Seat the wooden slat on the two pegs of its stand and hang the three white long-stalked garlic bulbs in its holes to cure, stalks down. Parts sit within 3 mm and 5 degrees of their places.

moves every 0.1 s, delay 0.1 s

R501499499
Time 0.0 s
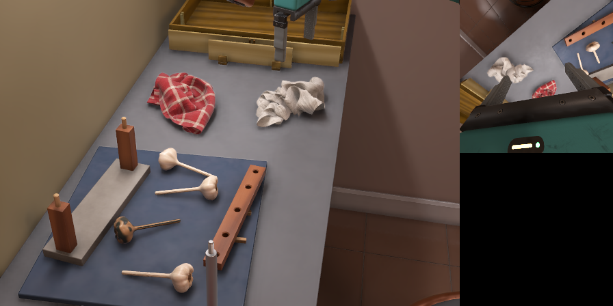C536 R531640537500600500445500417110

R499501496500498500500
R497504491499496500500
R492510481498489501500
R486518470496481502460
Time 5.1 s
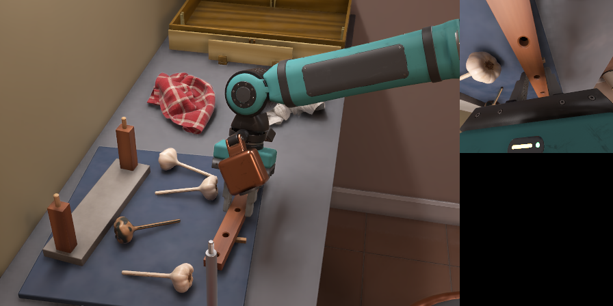C536 R502696476489593464595500468033

R501499500500500500490
R501499500500500500500
hold
hold
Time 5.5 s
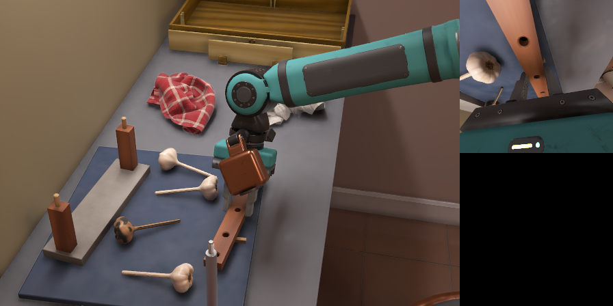C536 R502696476488593464595500468033

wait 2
R501496499
R501492500
R499482500
R496472501
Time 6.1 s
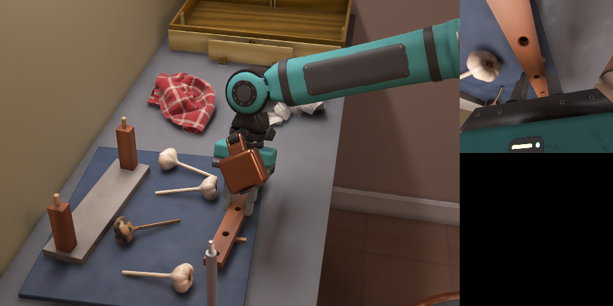C536 R502694476488593465595500468033

R486457502
R476447503
R465442504
R458443505
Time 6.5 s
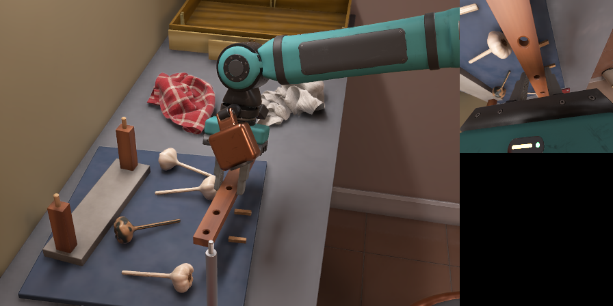C536 R495678477488593465595500468033

R451447505
R447452505
R442459505
R439465505
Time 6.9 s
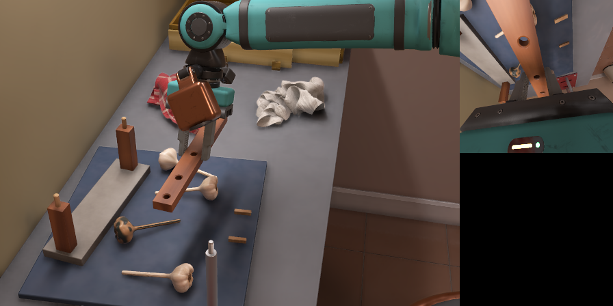C536 R477662479488593465595500468033

R435472505
R433478505500501501500
R433486505
R435494505
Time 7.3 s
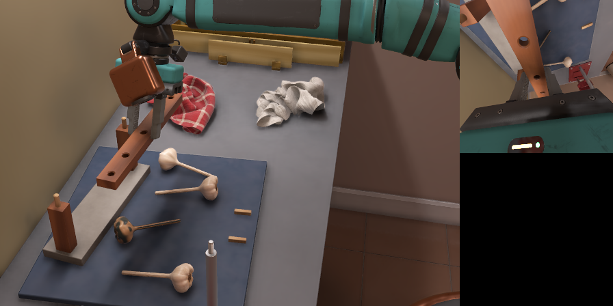C536 R454654481488593465595500468033

R446501504
R459505503
R476505501
R488504501
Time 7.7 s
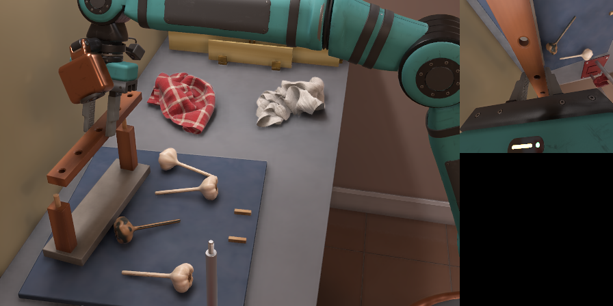C536 R438655482488593465595500467033

R496503501
hold
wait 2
R501500499
R501502499
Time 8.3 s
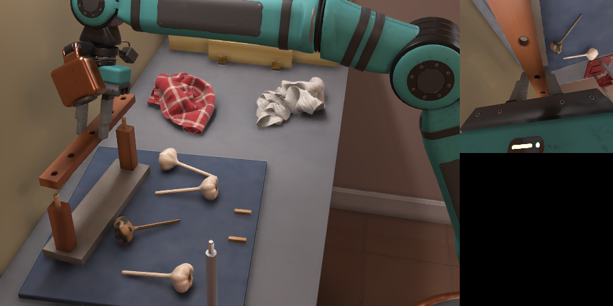C536 R437656482488593465595500467033

R500507498
R500511498
R500515498
R500517499
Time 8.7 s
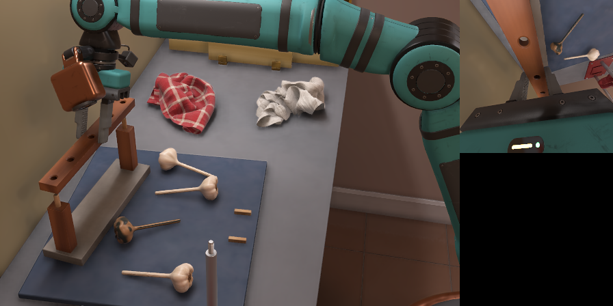C536 R436659482488593465595500467033

R501517500
R501516500
R502514500
R501514499
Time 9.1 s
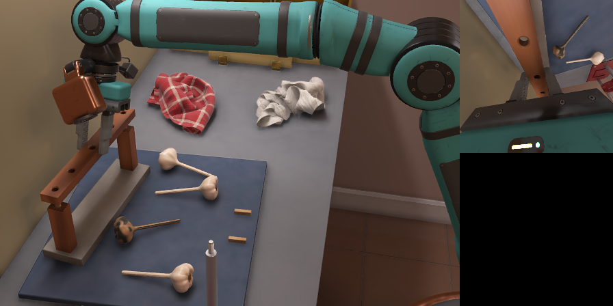C536 R436666482487593465595501467033

R502510499
R502506499
hold
hold
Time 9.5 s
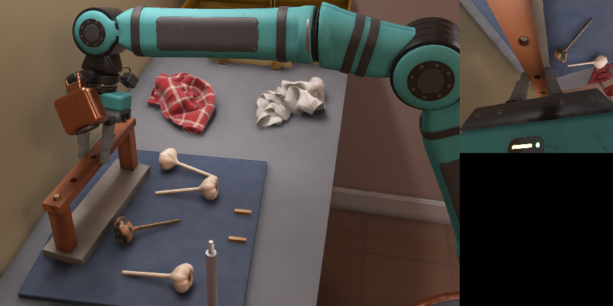C536 R436669482487593465595500467033

R501501500499500500522
hold
R501500500
R502498500500500500500
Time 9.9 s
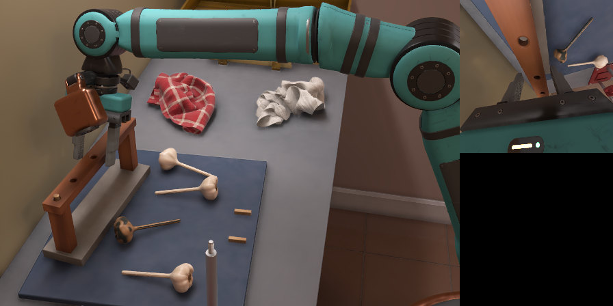C536 R436670481488593464595500467055

hold
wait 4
R502495501
R502490502500501500500
R503482504501508499500
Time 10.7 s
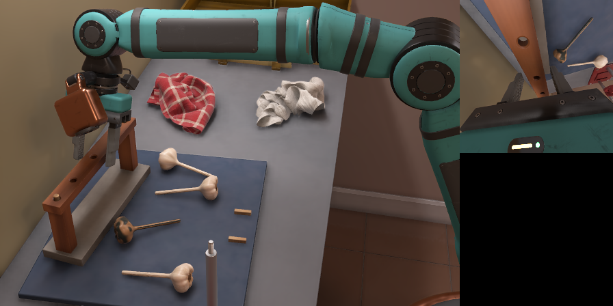C536 R436669481488593464595500467055

R505475506502517499500
R513473508504530498500
R523475509504541499512
R535484510503546500500
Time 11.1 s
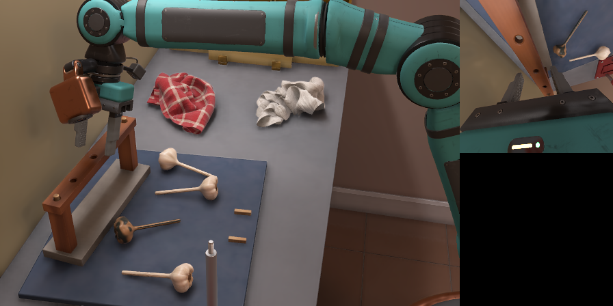C536 R438662483482594471585499447055

R545494511502547501500
R552505511501542502500
R556513511500537503500
R559520510500531504500
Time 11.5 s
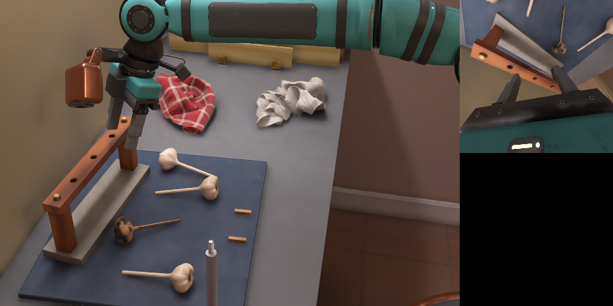C536 R453661487470594486545501411067

R560525510499527504500
R560529510499523504500
R559532509499520504500
R557534509499516503500
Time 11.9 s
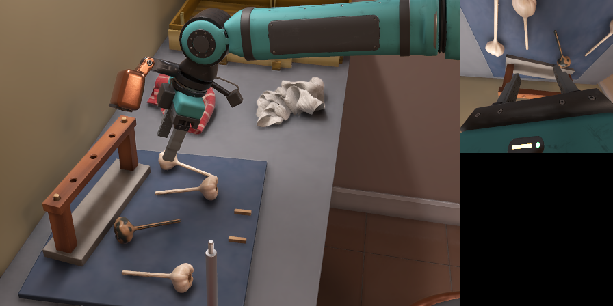C536 R473670490462592495515501401067

R553535508499514503500
R543532507499510502500
R532527505500508501500
R519519503500505501500
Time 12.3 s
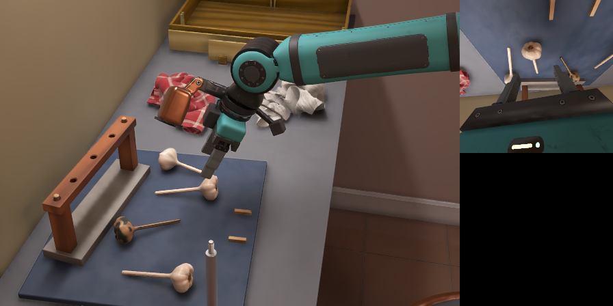C536 R490682493458591500499500400067

R510512502
hold
R502501500500501500500
hold
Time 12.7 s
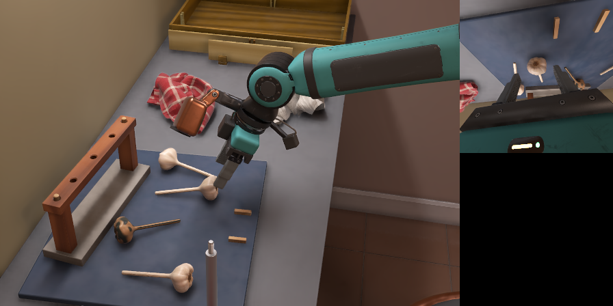C536 R493686493458591502496500400067

hold
hold
R499502500
R497506500500500500497
R494512500
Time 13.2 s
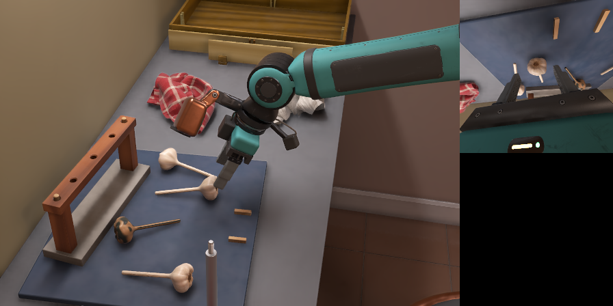C536 R493687493458591502495500400065

R492516500500500500497
R492518500
R492518500500500500497
R494516500
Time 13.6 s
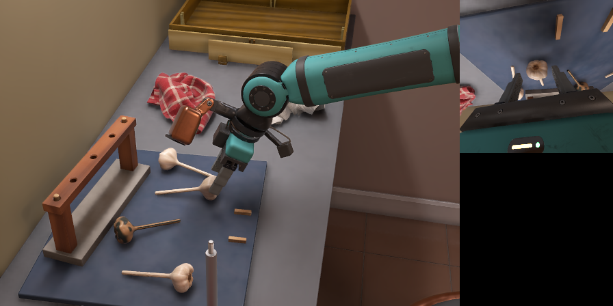C536 R490692493458591502495500400058

R495513500500500500497
R496508500
R498505499
R499502500
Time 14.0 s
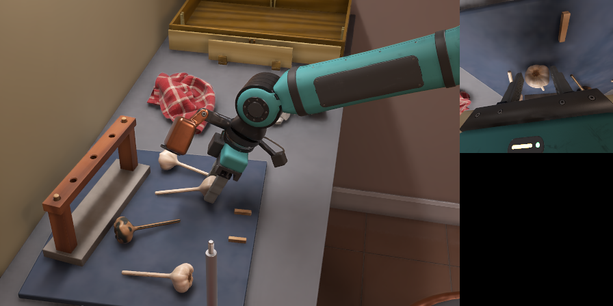C536 R488697493458591502495500400055

hold
hold
R501499500500500500497
hold
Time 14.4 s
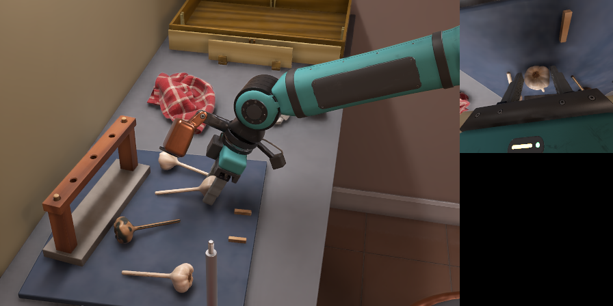C536 R488697493458591502495500400054

R501499499500500500497
hold
R501499500500500500497
hold
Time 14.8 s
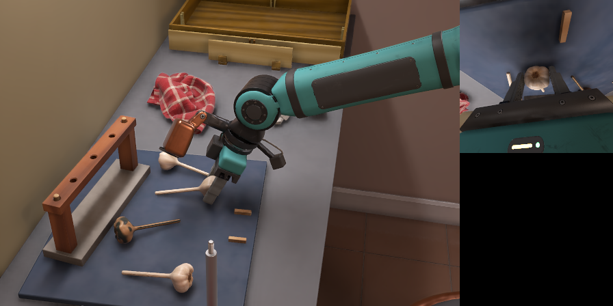C536 R488698493458591502495500400046

R501499500500500500497
hold
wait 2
R501496500
R501492500499501500500
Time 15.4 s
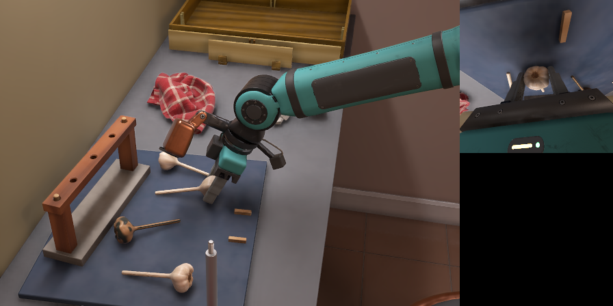C536 R488697493458591502495500400046

R500483499494505499500
R499473498486510498500
R496461496476518495500
R492450495468524491500
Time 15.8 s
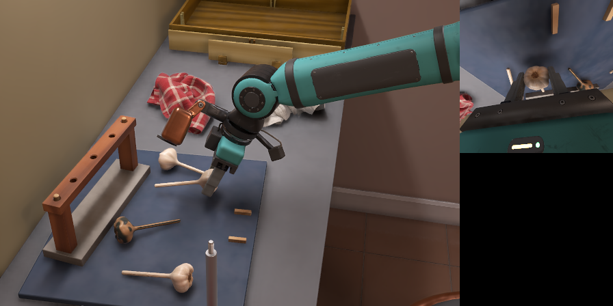C536 R487690493460591494484487402046

R488443494464528487500
R483440495463529484500
R479440495464529481500
R476440497465528479500
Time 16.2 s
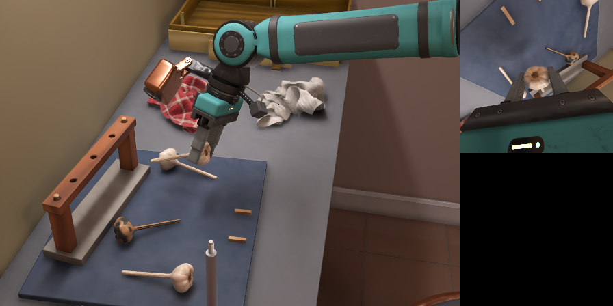C536 R482670491469589467449455427046

R472442498467527476500
R469443499469525474500
R464446501471523472500
R460449502472521472500
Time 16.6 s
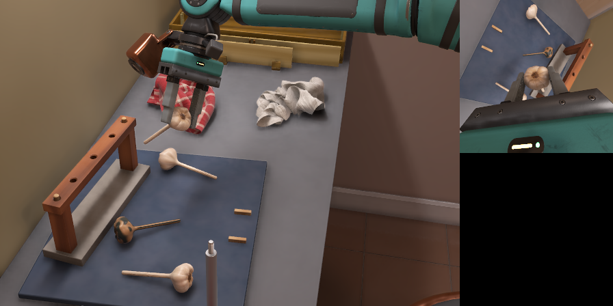C536 R471651491480579443418454466046

R455455505475519471500
R452460507477517471500
R450469508480514472500
R450478509483512475500
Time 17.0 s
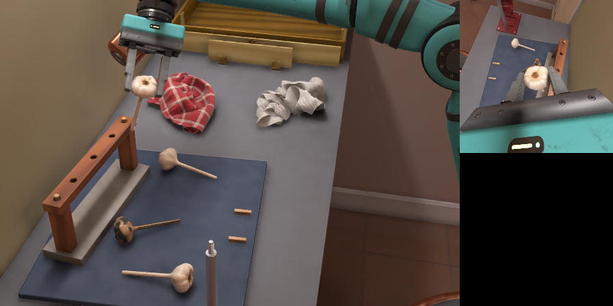C536 R455637493490566426402480495046

R458489508487508481500
R468497506491505487500
R481502503494503493500
R490503501497502496500
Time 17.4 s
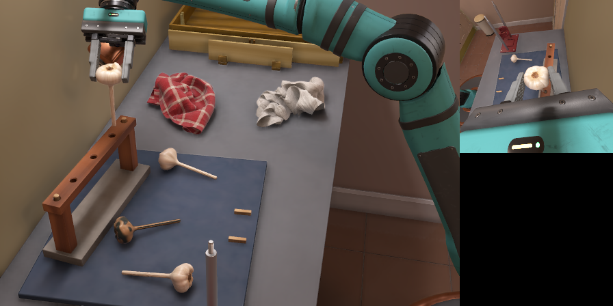C536 R443635496496558418400498504046

R497502501
hold
hold
hold
R501503500
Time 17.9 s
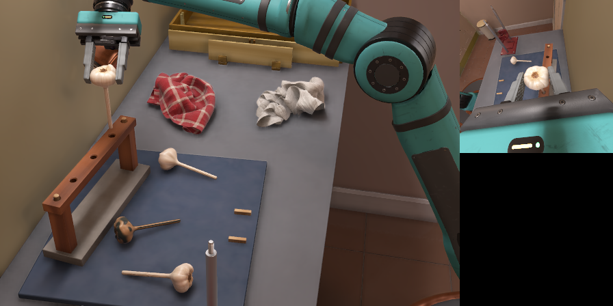C536 R442636496496557418400500505046

R501507500499500500500
R501516500
R501524500
R501531500
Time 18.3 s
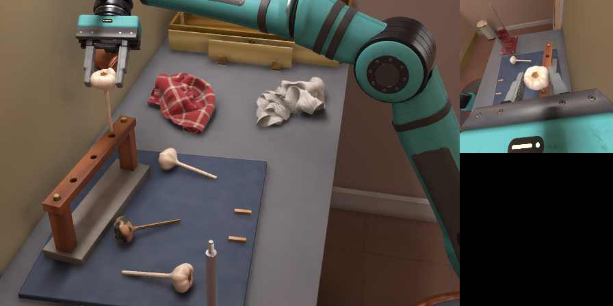C536 R441640496496556417400500505046

R502534500
R502535500
R502535501
R501531500
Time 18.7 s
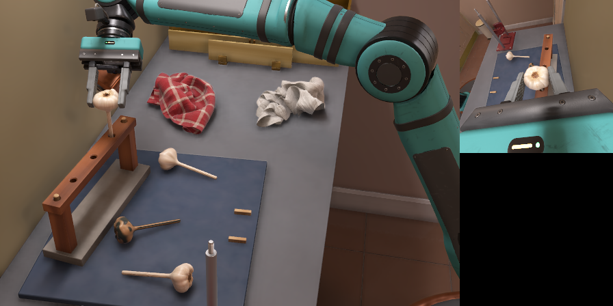C536 R441650496496556417400500505046

R501526500
R501520500
R501515500
R501511500
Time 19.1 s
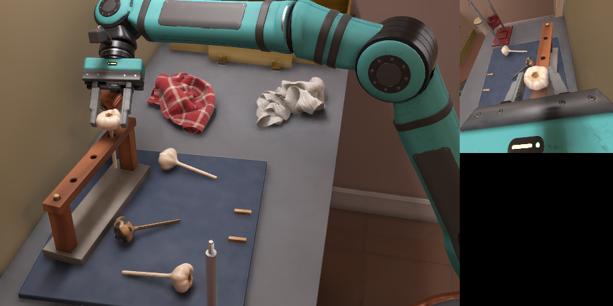C536 R441661496496556417400500505046

R502507500
hold
hold
hold
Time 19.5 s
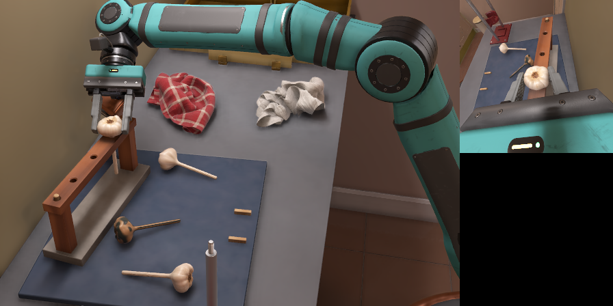C536 R442663496496556417400500505046

R501501500500500499513
hold
hold
hold
hold
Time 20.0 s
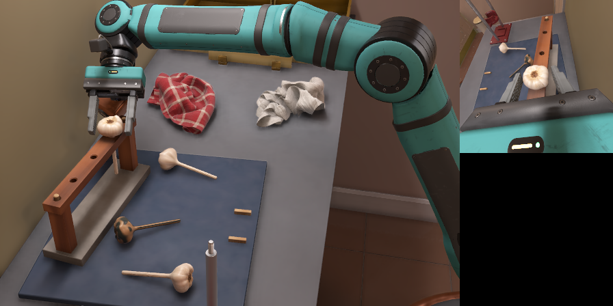C536 R442664496496556417400501505059

hold
R501495502
R502491505
R504483511501499502500
R508475518502497504509
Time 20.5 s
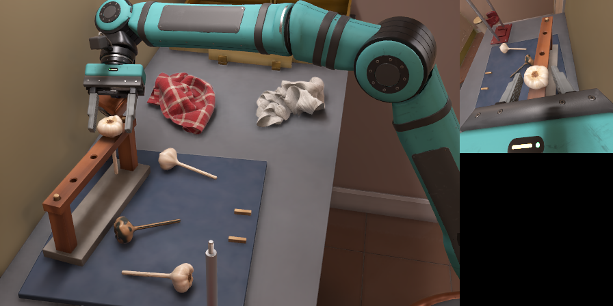C536 R442662497496556417400501505059

R521471527506492510500
R535473534511487517500
R544484535517480524500
R545498532521474528500
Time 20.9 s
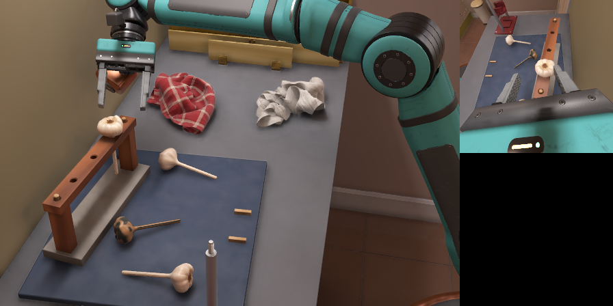C536 R451653508497565424402484491068

R538515527524469527500
R530527523526467526500
R522536518527466522500
R516542514527465519500
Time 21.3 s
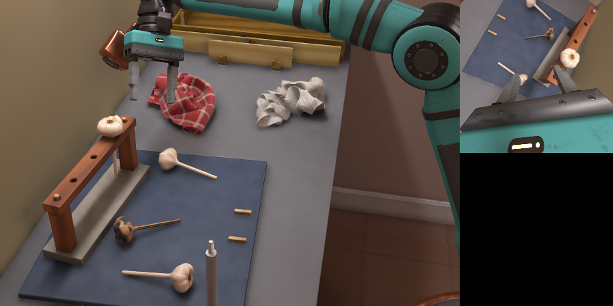C536 R462661516498583445422464449068

R511546511527465515500
R507548508526467512500
R504543504522472509500
R502535502518478505500
